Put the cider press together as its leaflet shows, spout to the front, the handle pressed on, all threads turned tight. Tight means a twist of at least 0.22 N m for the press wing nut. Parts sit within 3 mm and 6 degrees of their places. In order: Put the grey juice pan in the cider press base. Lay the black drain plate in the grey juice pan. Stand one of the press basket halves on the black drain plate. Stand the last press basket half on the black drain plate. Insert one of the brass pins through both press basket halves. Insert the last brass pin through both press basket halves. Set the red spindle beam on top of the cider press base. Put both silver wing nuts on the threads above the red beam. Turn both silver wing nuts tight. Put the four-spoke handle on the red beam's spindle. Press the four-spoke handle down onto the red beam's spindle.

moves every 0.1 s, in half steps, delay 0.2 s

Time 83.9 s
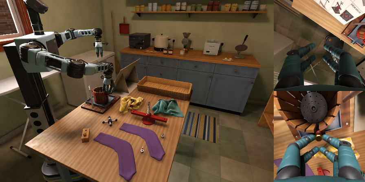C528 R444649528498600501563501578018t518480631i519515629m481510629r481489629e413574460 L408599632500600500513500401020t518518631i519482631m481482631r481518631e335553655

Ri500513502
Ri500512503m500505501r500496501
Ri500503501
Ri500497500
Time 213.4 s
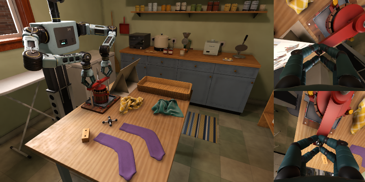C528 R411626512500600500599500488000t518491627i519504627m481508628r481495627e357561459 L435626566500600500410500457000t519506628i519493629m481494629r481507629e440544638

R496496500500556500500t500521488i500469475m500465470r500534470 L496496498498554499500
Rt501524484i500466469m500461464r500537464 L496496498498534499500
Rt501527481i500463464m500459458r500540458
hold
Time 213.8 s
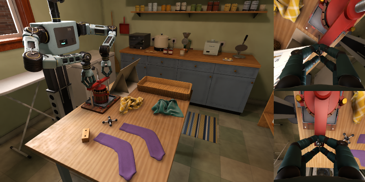C528 R411626512500600500591500458000t518491628i519504627m481508628r481495627e356563459 L435626566500600500401500486000t519506628i519493629m481494629r481507629e440544638

hold
hold
R497496501501524498500 L496496498500538500500
R497496501501548498500e500500500 L496496498500570500500
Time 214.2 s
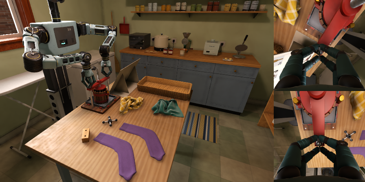C528 R411626512500600500590500457000t519491627i519504627m481508628r481495627e356563459 L435626566500600500401500489000t519506628i519493629m481494629r481507629e440544638

R497496501501568498500 L496496498498572499500
R497496501500572500500
R497496501500556500500
hold
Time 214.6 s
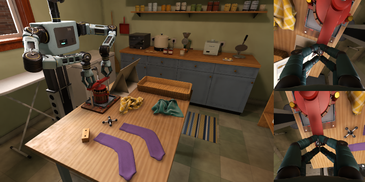C528 R411626512500600500578500438000t519491628i519504627m481508628r481495627e356564459 L435626566500600500401500516000t519505628i519493629m481495629r481507629e440543637

hold
hold
hold
Lt500471478i500544453m500541457r500456453
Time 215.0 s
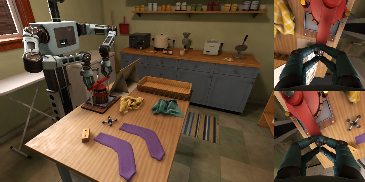C528 R411626512500600500566500425000t519491628i519504626m481508628r481495627e356564459 L435626566500600500402500522000t519505628i519493629m481495629r481507629e440543637

R497496503500508500500 L496496498499506502500
R497496503500528500500 L496496498499528502500
R497496501501546498500 L496496498500548500500e502488494
R497496501501546498500 L496496498498548499500
Ri500464465m500458457r500539459 L496496498498534499500
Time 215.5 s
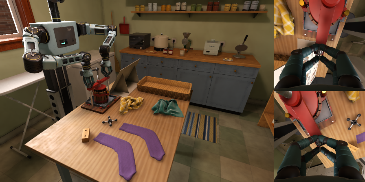C528 R411626512500600500558500419000t519490628i519503626m481509628r481496627e355565460 L435626566500600500405500530000t519505628i519493629m481495629r481507629e440543637

hold
Rt500528481i500465466r500538460
hold
Lt500472479m500541458
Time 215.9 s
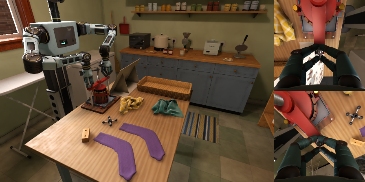C528 R411626512500600500548500412000t518490628i519503626m481509628r481496627e355565460 L435626566500600500410500543000t519505628i519492629m481495628r481508629e441542637

Rt500522487i500471477m500464470r500532472 Lt500478485i500538467m500534471r500462467
Rt500508497i500489494m500485493r500513493 Lt500492496i500516492m500514493r500484492
Rt500499500i500501500m500501500r500499500 Lt500501500i500499500m500499500r500501500
Rt500497500i500503500m500503500r500497500 Lt500503500i500497500m500497500r500503500
Rt500496500i500504500m500504500r500496500 Lt500505500i500496500m500495500r500504500
hold
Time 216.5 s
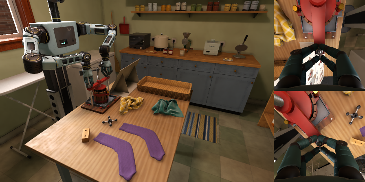C528 R411626512500600500547500412001t518488629i519505627m481512629r481495628e355565460 L435625566500600500410500544001t519507629i519490630m481493629r481510630e441542637

Lt500502500
Ri500507501m500502500r500493501 Lt500502501i500498500m500496501r500502500
Rt501497501i500509502m500504501r500491502 Lt500504502i500497501m500495502r500503501
Rt501496502i500510503m500505502r500490503 Lt500505502i500497501
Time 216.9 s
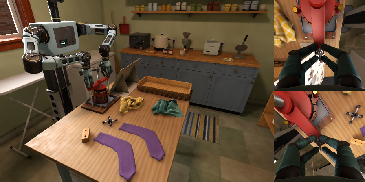C528 R411625512500600500547500412008t518485628i519509627m481515629r481491628e355565460 L435625566500600500410500544008t519511629i519487630m481489629r481513630e441542637

Rt501496502i500508503 Li500497501m500496501
Rm500503501 Lt500503501r500502501
Rt500498501i500503501r500497501 Lm500498500
hold
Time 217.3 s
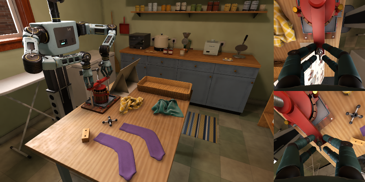C528 R411625512500600500547500411021t519481630i519518630m481519631r481482630e355565460 L435625566500600500410500544015t519515631i519484631m481485631r481516631e441542637

hold
R497478501 L497478501
R496458498t500498500i500502500m500502500r500498500 L498456504
R495434487500494500500 L503428514500496500500
R491428466500486500500t500499500 L510412533500492500500
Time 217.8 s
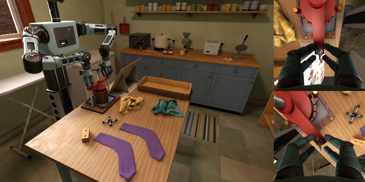C528 R411623512500600500547500411025t519479631i519520631m481520631r481479631e355565459 L435623566500600499410500544017t519517631i519483631m481483631r481517631e441541637

R487452434500474500500 L525416565500484500500
R481492405499460502500 L538428596502476501500
R479538396499452502500 L545442619502470501500
R479574396499448502500e438490478 L552450630502466501500
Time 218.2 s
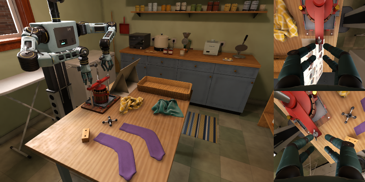C528 R410615504501600500556500417028t519478631i519522631m481522631r481478631e350560455 L438611573500600499408500538017t519517631i519483631m481483631r481517631e438535647

R479598405498448499500e448494485 L553454633502464501500
R482608408498448499500e458502491 L553454631502464501500
R481612412498448499500 L547460620502468501500
R483614412498446499500 L538466601502474501500
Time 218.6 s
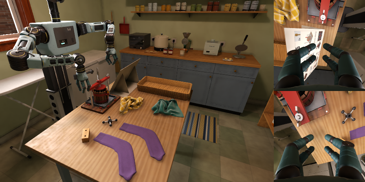C528 R407628489500600500576500435028t519478631i519522631m481522631r481478631e341559452 L446603593500600499402500521017t519517631i519483631m481483631r481517631e428534666

R481616412498446499500 L525478569502482501500
R482612414498448499500
R483600421498454499500
R486584435501462498500
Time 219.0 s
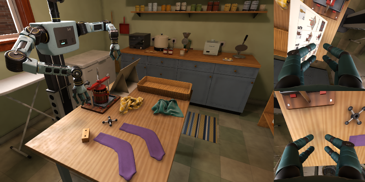C528 R405646476499600500591501459028t519478631i519522631m481522631r481478631e338561453 L451599605499600499401499510017t519517631i519483631m481483631r481517631e420535675

R490556457501474498500
R492530477 L497498501501500498500
hold
R496502498498498499500
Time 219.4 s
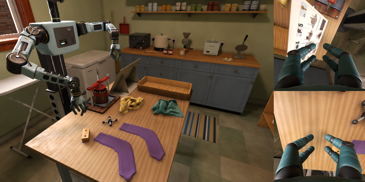C528 R403656467500600500597500474028t519478631i519522631m481522631r481478631e337564454 L451599606499600500400499509017t519517631i519483631m481483631r481517631e420535675

R497500501
hold
hold
hold
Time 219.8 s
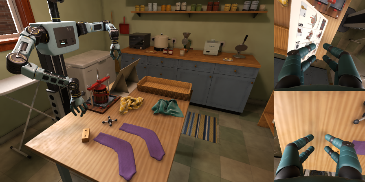C528 R403657467500600500597500475028t519478631i519522631m481522631r481478631e337564454 L451599606500600500400500509017t519517631i519483631m481483631r481517631e420535675

hold
B500498503
B501493513
B503484528
B506476543
